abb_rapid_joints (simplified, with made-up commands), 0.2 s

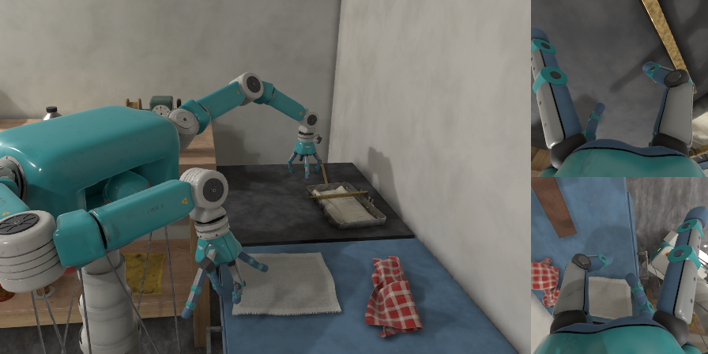R joints 89 41 -66 96 80 -91 -92, 517 -100 156, 25 2 -97, -93 27 -24, 31, tips 0 -22 123, 93 0 111, 0 22 123, -93 0 111. L joints 52 108 -107 56 -36 59 -22, 189 817 29, 0 1 -100, 81 59 0, 77, tips 0 49 124, 96 0 109, 0 -42 124, -96 0 108. Torso joints 357. Base. Camera 951 -670 698, -49 78 -39, 84 54 3
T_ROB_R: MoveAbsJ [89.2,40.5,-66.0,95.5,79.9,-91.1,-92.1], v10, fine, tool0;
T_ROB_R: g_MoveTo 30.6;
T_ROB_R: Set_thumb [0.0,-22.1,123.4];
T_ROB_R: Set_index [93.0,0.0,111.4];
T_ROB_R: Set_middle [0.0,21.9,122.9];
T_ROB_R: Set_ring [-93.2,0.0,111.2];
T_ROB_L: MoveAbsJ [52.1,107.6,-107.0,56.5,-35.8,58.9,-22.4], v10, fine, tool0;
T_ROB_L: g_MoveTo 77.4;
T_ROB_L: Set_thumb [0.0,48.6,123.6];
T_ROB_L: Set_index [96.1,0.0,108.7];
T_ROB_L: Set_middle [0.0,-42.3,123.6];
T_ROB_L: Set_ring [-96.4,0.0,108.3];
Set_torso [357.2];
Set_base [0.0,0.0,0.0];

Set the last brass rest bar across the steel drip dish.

T_ROB_R: g_MoveTo 30.9;
T_ROB_R: Set_thumb [0.0,-22.4,123.3];
T_ROB_R: Set_index [95.9,0.0,108.5];
T_ROB_R: Set_middle [0.0,22.2,123.2];
T_ROB_R: Set_ring [-96.4,0.0,108.0];
T_ROB_L: MoveAbsJ [51.1,105.0,-106.9,51.1,-33.0,61.4,-28.0], v150, fine, tool0;
T_ROB_L: g_MoveTo 59.6;
T_ROB_L: Set_thumb [0.0,41.1,123.6];
T_ROB_L: Set_index [95.7,0.0,109.2];
T_ROB_L: Set_middle [0.0,-29.8,123.6];
T_ROB_L: Set_ring [-97.4,0.0,108.2];
